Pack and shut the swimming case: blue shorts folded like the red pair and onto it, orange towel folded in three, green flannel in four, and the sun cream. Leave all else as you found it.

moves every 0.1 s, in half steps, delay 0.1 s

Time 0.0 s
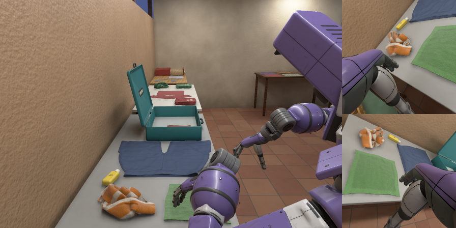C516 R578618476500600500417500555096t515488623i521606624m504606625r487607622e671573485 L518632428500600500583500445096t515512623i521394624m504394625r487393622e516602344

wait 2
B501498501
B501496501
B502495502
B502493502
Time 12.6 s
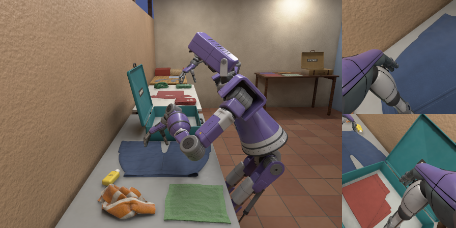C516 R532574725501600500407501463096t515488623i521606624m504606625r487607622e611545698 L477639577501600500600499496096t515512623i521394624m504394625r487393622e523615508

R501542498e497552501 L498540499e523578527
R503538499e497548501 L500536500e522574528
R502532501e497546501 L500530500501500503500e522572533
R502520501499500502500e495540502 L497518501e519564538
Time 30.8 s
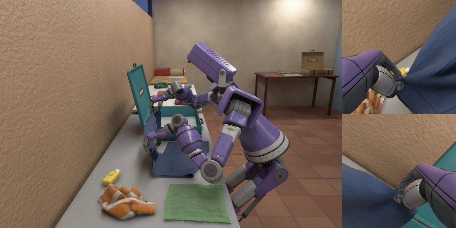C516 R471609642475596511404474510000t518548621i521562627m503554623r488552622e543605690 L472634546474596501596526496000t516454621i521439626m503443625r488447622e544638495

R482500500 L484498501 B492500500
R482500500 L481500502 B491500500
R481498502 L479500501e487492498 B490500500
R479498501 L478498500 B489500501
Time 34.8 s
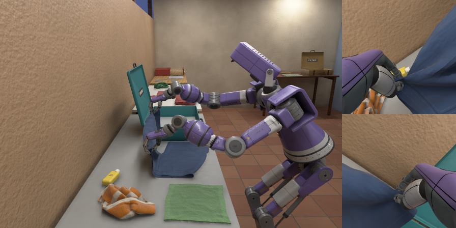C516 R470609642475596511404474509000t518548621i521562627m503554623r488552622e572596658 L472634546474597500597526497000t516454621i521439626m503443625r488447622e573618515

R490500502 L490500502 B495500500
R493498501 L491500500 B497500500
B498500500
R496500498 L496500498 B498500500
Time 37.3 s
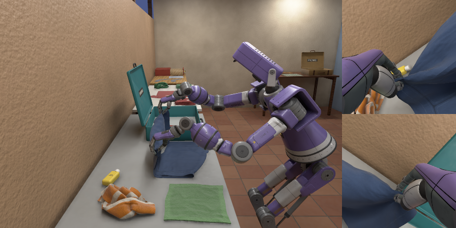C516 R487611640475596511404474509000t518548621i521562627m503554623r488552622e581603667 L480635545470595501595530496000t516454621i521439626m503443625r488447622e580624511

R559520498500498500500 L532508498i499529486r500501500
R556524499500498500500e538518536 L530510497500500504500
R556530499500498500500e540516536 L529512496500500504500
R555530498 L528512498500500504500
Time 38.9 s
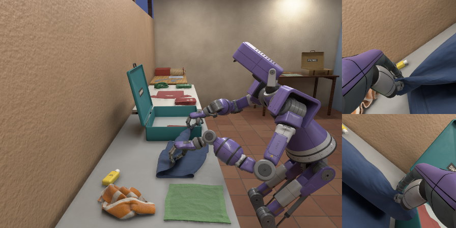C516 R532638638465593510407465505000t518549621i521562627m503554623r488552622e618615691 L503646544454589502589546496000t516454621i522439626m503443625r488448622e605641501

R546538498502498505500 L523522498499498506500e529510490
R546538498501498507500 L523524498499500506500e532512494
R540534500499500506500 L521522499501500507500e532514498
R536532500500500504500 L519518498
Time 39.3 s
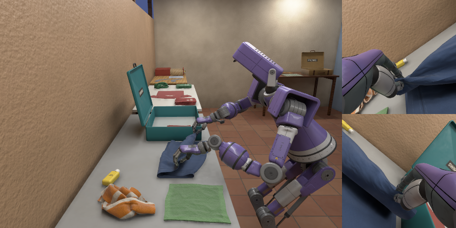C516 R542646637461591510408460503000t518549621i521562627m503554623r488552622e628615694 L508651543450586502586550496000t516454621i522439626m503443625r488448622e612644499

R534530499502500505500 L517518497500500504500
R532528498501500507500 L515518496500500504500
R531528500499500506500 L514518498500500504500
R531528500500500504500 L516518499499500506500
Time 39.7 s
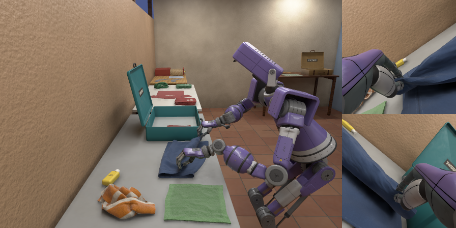C516 R549652637456589510410456503000t518549621i521562627m503554624r488552622e635616695 L512655543447584502584554497000t516454621i522439626m503443625r488448622e618646498

R531528500502500505500 L516518499499500506500
R530526499501502507500 L514518498500498504500
R518516500 L508512497501498503500
hold
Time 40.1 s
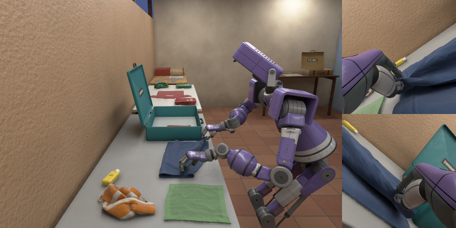C516 R555657637453588510412452503000t518549621i521562627m503554624r488552622e640617695 L515658543444583502582556496000t516454621i522439626m503443625r488448622e623648499

hold
hold
hold
R480482504500500496500 L489488499499500497500
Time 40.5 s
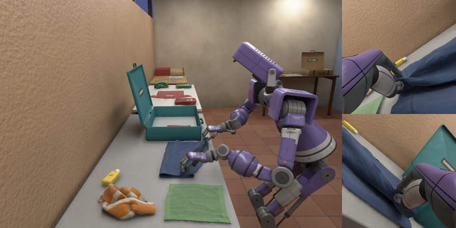C516 R556659637452587511413451503000t518549621i521562627m503554623r488552622e641617695 L515659543443582502582557497000t516454621i522439626m503443625r488448622e624649499

R462464506499500493500 L479478501498500495500
R453456506500500491500 L473474500499500493500
R453456506500500491500 L475476501499500493500
R454456504500500491500e456492498 L475474501501500494500
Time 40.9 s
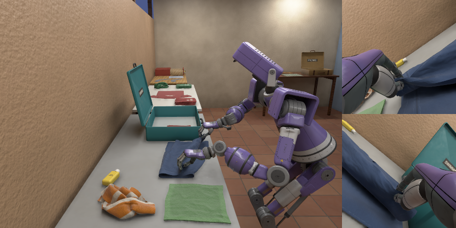C516 R549652638456589510410456503000t518549621i521562627m503554623r488551622e636616695 L512655543446584502584554496000t516454621i522439626m503443625r488448622e619647499

R454458504501500494500e457492497 L474476503501500494500
R452458503501500494500 L474476503501500494500
R449454504499500493500 L474474503499500493500
R447452503499500493500 L472474502499500493500
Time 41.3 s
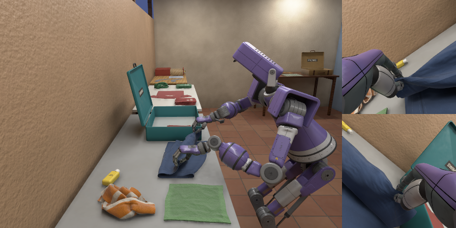C516 R539643638462592510408461503000t518549621i521562627m503554623r488551622e627615694 L506650544450587502586550496000t516454621i522439626m503443625r488448622e611644500

R445448504500502496500 L468472502501500494500
R442446505500502496500 L467472504500500496500
R440446504501500494500 L466472501500498496500
R441450502499500493500 L468474502501500494500
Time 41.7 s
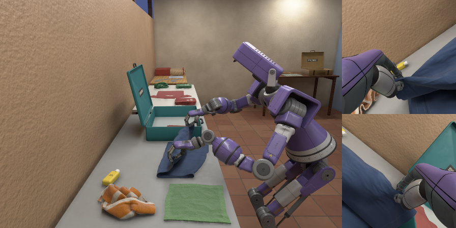C516 R527632639466593510406465504000t518549621i521562627m503554623r488551622e616615690 L500645545454589502589546496000t516454621i522439626m503443625r488448622e602641502

R438450503498502495500 L466474501501500494500
R436452504500502496500 L465476503499500493500
R436456504500502496500e443478472 L465480503
R434458503 L466482501500500496500
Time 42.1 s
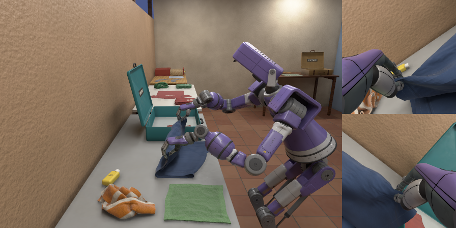C516 R513622640471595510405470505000t518549621i521562627m503554623r488552622e603613684 L492640545459591502591541496000t516454621i522439626m503443625r488448622e594636505

R434462503501500498500 L466484501500500496500
R432464502 L468484502500500496500
R429466503500502500500 L468486502500500496500
R429470503 L467488504500500496500
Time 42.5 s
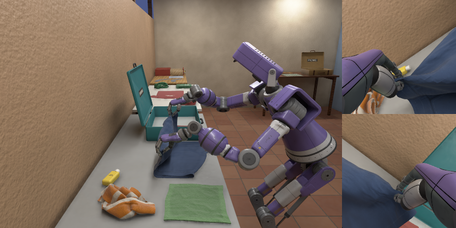C516 R499614641473596510404472505000t518549621i521562627m503554623r488552622e591608677 L485636545462592502592538497000t516454621i522439626m503443625r488448622e587631508

R429474503 L465490503500500496500
R428482505500502500500 L466492501500500496500
R433490505 L468496502500500496500
R438496503 L470498501500500496500
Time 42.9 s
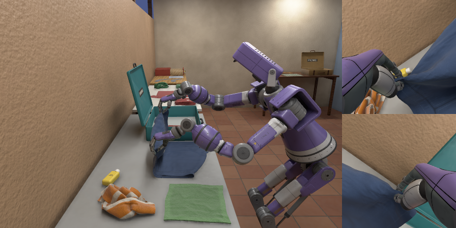C516 R484609642474596510404473507000t518549621i521562627m503554623r488552622e581602668 L478635546465594502594535496000t516454621i522439626m503443625r488448622e581625512

R443498503501502503500 L474498503500500496500
R443500503501504503500 L474498503499500497500
R447500503 L475500501499500497500
R466500501 L485500499
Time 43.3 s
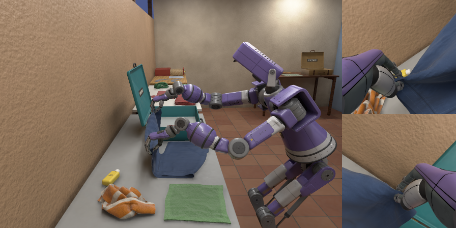C516 R471609642474596511404473508000t518549621i521562627m503554623r488552622e575597658 L472635547468595501595532496000t516454621i522439626m503443625r488448622e577620515

hold
L500498500
R501500503
hold
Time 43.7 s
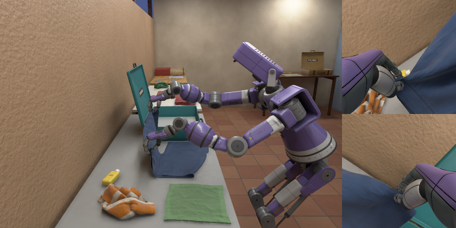C516 R468609642473596511404472508000t518549621i521562627m503554623r488551622e572594655 L471634547469595501595531496000t516454621i522439626m503443625r488448622e575619517

hold
hold
hold
hold
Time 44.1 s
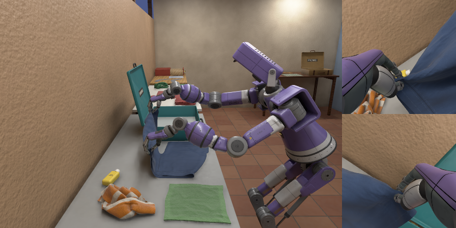C516 R468609643473596511404472508000t518549621i521562627m503554623r488551622e573594655 L471634547469595501595531496000t516454621i522439626m503443625r488448622e575619517

hold
hold
hold
hold
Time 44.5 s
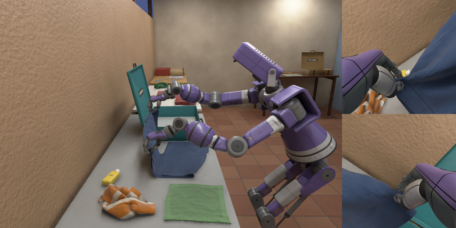C516 R468609643473596511404472508000t518549621i521562627m503554623r488551622e573594655 L471634547469595501595531496000t516454621i522439626m503443625r488448622e575619517

hold
hold
hold
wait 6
R528500498e515512528 L514500498e510508485
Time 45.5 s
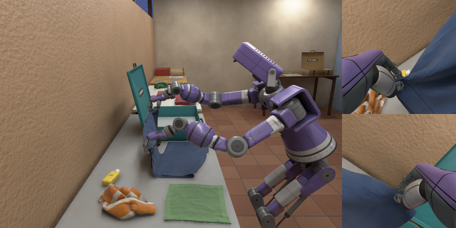C516 R468609643473596511404472508000t518549621i521562627m503554623r488551622e573594655 L471635547469595501595531496000t516454621i522439626m503443625r488448622e575619517

R555502496 L530500497501500503500e519518476
R566504497 L538502496
R567504495499500502500 L537502498501500503500
R567508495 L535504497500500504500
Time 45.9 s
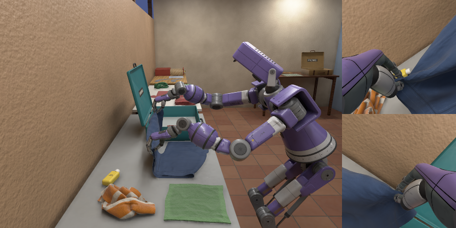C516 R477609642473596511404472508000t518549621i521562627m503554623r488551622e577599663 L476635546467595501594533496000t516454621i522439626m503443625r488448622e578622513

R566510497501500503500 L535504497500500504500
R566512497501500503500 L535506497499500506500
R568518498501498503500 L537510498501500507500
R568522498500498504500 L535514497501500507500
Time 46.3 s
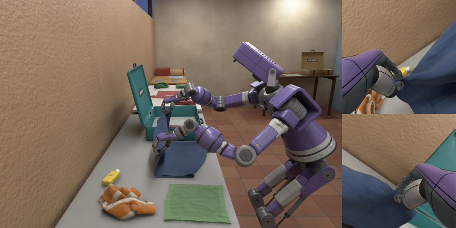C516 R490611641470595512405469508000t518549621i521562627m503554623r488551622e586605672 L483635546464593502593536496000t516454621i522439626m503443625r488448622e584628509

R566528497500498504500 L535516497500500509500
R563532498500498504500e550518538 L534518499500500509500
R562534497500498504500e551516536 L534518499501500507500
R559540498499498506500e553516533 L532520498501500507500
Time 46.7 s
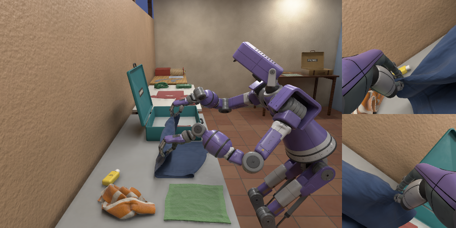C516 R505617640466593511407465507000t518549621i521562627m503554623r488551622e596610680 L491639545457590502590543496000t516454621i522439626m503443625r488448622e592634505

R556542499501498507500 L532520498498500508500
R555546498501498507500 L530520497498500508500
R551546496501498507500 L528522498501500507500
R548548497500500509500 L528522498501498507500
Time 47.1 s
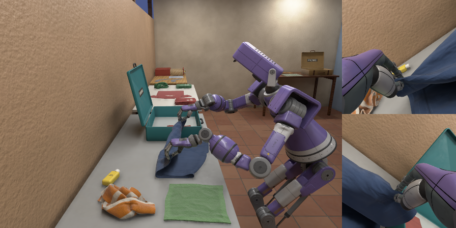C516 R517625640461591511409460505000t518549621i521562627m503554623r488552622e608614686 L498643545452588502588548496000t516454621i522439626m503443625r488448622e600639502

R546544498500500509500 L526520497501500507500
R545546500500498509500 L525522499501500507500e535514488
R543546499500498509500 L523522498500500509500
R541548498500498509500 L523524498498500508500
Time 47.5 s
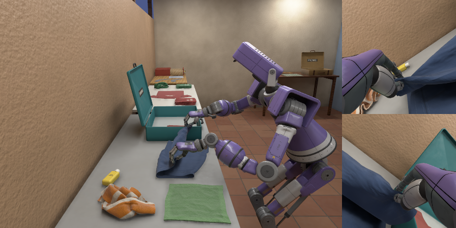C516 R526634639455589511411454505000t518549621i521562627m503554623r488552622e620617690 L502647544448585502585552497000t516454621i522439626m503443625r488448622e608643500

R538546499500498509500 L521522497499500506500
R534544499500500509500e537504507 L519522498501500507500
R532540498500500509500 L519522498501500507500
R528536498500500509500 L518520500500500504500
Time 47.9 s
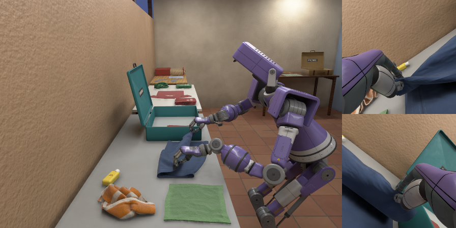C516 R535644639449585510415448503000t518549621i521562627m503554623r488551622e630618692 L507651544443582502582557497000t516454621i522439626m503443625r488448622e615646500

R528536498501500507500 L515518501500500504500
R525536499501500507500 L513518500501500507500
R525536499500500509500 L514518498501498507500
R522536500500500509500 L513518497499498506500
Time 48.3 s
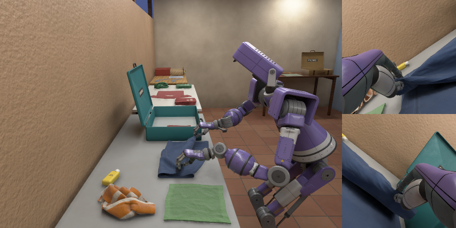C516 R541653638443581511418442503000t518549621i521562627m503554623r488552622e636620692 L511656544439579503579561497000t516454621i522439626m503443625r488448622e621648501

R522534500500500509500 L512518499499500506500
R513520500 L509512500500500504500
R505508498501500503500
R500502500
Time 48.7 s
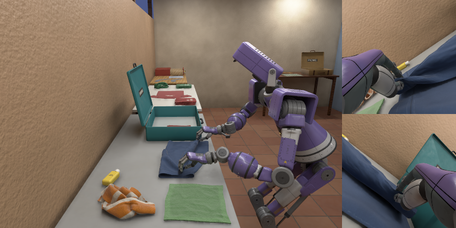C516 R545659638438578510422437503000t518549621i521562627m503554623r488552622e641623691 L513659543436577502577564497000t516454621i522439626m503443625r488448622e626650502

L498500499
hold
hold
R502500501t503527483i498471487m502492496 L503500499t504472483i498526488m502512494r500499500
R504498500t500512495i499480494m502496499r500502500 L504498500t501487494i498517494m501507497r500497500
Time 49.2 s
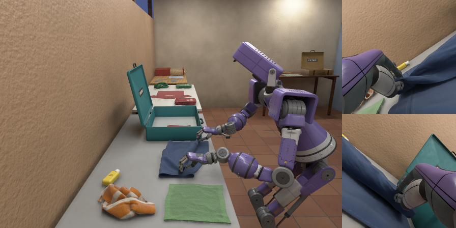C516 R545659638438577511422437503000t518549621i521562627m503554624r488552622e642623691 L513659543436577502577564497000t516454621i522439626m503443625r488448622e626650503

R507498499t498491502i499494498m501504501r500508500 L507498499t500506502i499505498m500499499r500493500
R509498500t496488503i498496498m500503501r500506500 L507498499t499510503i500503499m500499500r500495500
R509498500t496483503i499500498m500508501r500508500 L507498499t499515503i500499499m500495500r500492500
R507498499t497487502i500501499m500505501r500503500 L509498500t500510502i500499500m500498500r500497500
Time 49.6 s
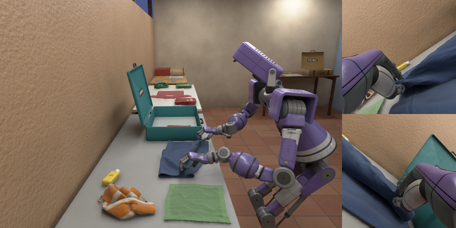C516 R547659638438577511422437503004t516539623i521558625m504557625r488558622e642623691 L515659543436577502577564497006t515463623i521441625m504441625r488442622e627651502

R507498499t499491501i500505500m500506500r500506500 L509500500t500512501i500494500m500494500r500494500
R507498499t500499500i500503500m500502500r500502500 L507498499t500502500i500498500m500499500r500498500
R506498501t501497500i500506501m500505500r500506500 L507498499t500503500i500495500m500495500r500494500
R506498501t501500500i500503501m500502500r500502500 L506498501t500498499i500498500m500499500r500498500
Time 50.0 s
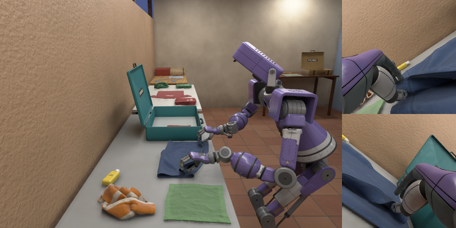C516 R548658638438577511422437503019t515529625i521563625m504563625r488563622e643622691 L516659543436577502577564497021t515473625i521437625m504437625r488437622e629651502

R509498500t500495500i500505500m500505500r500506500e497492505 L506498501t500504500i500494500m500494500r500494500
R509498500t500498500i500502500m500502500r500502500 L509498500t500501500i500498500m500498500r500498500
R507498499t500495500i500504500m500505500r500505500 L509500500t500505500i500495500m500495500r500495500
R507498499t500498500m500503500r500502500 L507500499t500501500i500498500m500498500r500498500
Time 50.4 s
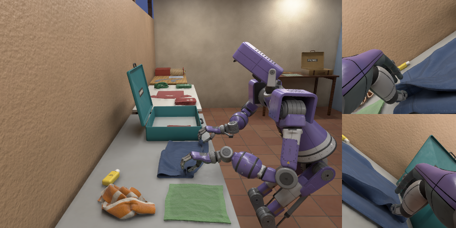C516 R550658638438577511422437503027t515526625i521568625m504568625r488568622e643621692 L518658543436577502577564497028t515475625i521432625m504432625r488432622e630651501

R506498501t500495500i500505500m500505500r500505500 L507498499t500505500i500495500m500495500r500495500
R506498501t500494500i500506500m500506500r500506500 L507498499t500506500i500494500m500494500r500494500
R504500500 L506498501
R503500499
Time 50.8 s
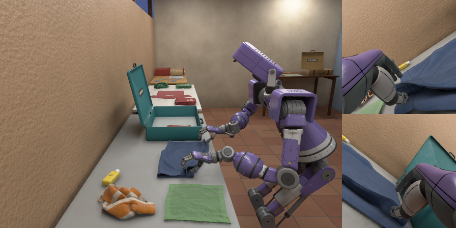C516 R552658638438577511422437503039t515520625i521574626m504574625r488574622e644620693 L519658543436577502577564497039t515480624i521426625m504426625r488425622e631651501

hold
Rt500499500
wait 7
R509500500500500496500 L507500499499500497500
R516500499499500493500 L516500499501500494500e502492483
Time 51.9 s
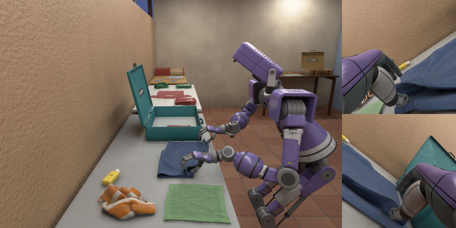C516 R552658638438577511422437503043t515518624i521575626m504576625r488576622e644620693 L520658543436577502577564497043t514482624i521424625m504424625r488424622e632651501

R521500499499500493500 L521498499501500494500e504492482
R521500499500500491500 L521498499499500493500
R521500499500500491500 L520500501499500493500
R519500498500500491500 L520498501499502493500
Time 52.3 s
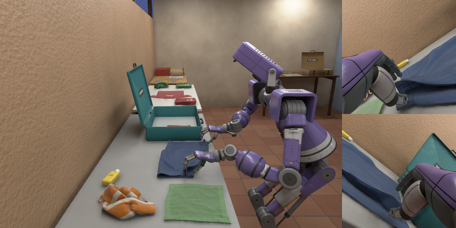C516 R556658638442581510419442503043t515518624i521575626m504576625r488576622e645617694 L524658543439580502580561497043t514482624i521424625m504424625r488424622e633650498

R519500498499500493500 L521498499499500493500
R518500500501500494500 L519498498501500494500
R511500501500500496500 L511498501
R504500500 L504500500
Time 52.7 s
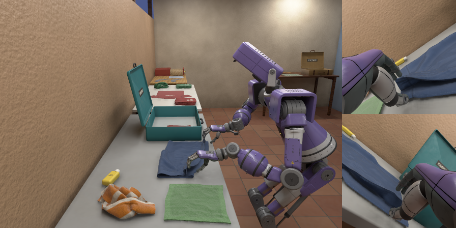C516 R560658637447584511416446503043t515518624i521575626m504576625r488576622e645615696 L528657543443582502582557497043t514482624i521424625m504424625r488424622e634649496

hold
hold
R500498500 L498498499
R498490499e510504494 L498490499e505500513
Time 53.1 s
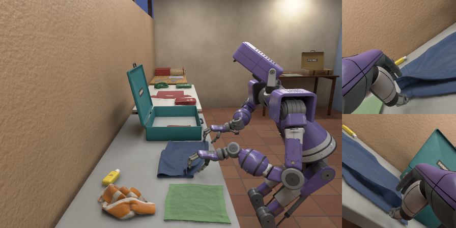C516 R561658637448584510415447503043t515518624i521575626m504576625r488576622e645615696 L529657543444583502583556497043t514482624i521424625m504424625r488424622e634649496

R498476499e524502487 L498476499e512494530
R500462500e536496482 L499460502e515482537
R499452502e537490480 L499450502e512474535
R497444501501500503500e536488477 L498444499499500502500e509470531
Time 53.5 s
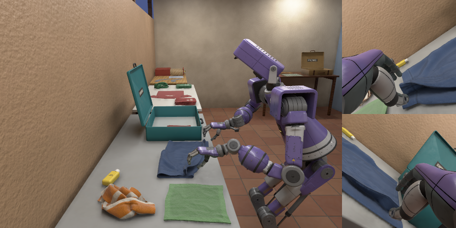C516 R560651637447584510415447503043t515518624i521575626m504576625r488576622e650614694 L528651543444583502582556497043t514482624i521424625m504424625r488424622e636647500

R500450500e530486479 L498450499e508468524
R500458500e526484479 L500456500e507466521
R500460500e524484478 L500458500e506462519
R500460500e525484477 L500460500e507462517
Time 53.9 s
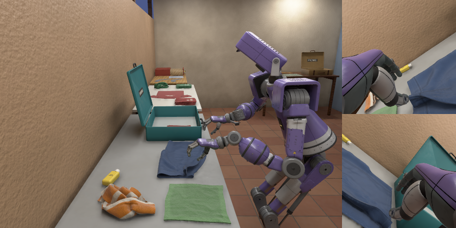C516 R560641637447584511416446503043t515518624i521575626m504576625r488576622e656611689 L528640543443582502582557497043t514482624i521424625m504424625r488424622e638640506

R500458500e526484475 L500460500e507460517
R500460500e528484471 L500460500e509460518
R500462500e529486468 L500460500e510458521
R502466501e533490460 L502468501e514458522
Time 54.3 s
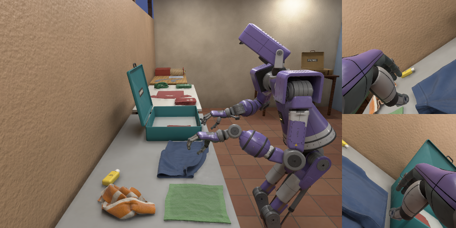C516 R560632638446584511416446503043t515518624i521575626m504576625r488576622e662607684 L528631543443582502582557497043t514482624i521424625m504424625r488424622e639632510

R503474499e536492453 L502476501e515458523
R503490499499500497500e533502451 L504494500499500497500e515470523
R503500499e522510464 L503502499e510488516
R502504501
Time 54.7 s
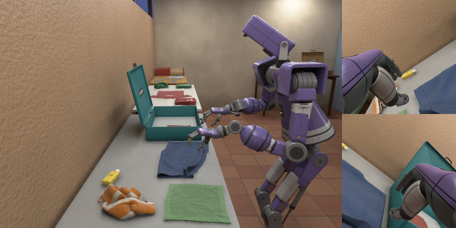C516 R560627637447584510416446503043t515518624i521575626m504576625r488576622e669606675 L528627543443582502582557497043t514482624i521424625m504424625r488424622e642624514

L500500500
hold
hold
R479516503498500495500t500503500i500498500m500499500r500498500 L478514500501500494500t501497500i500501500m500501500r500502500
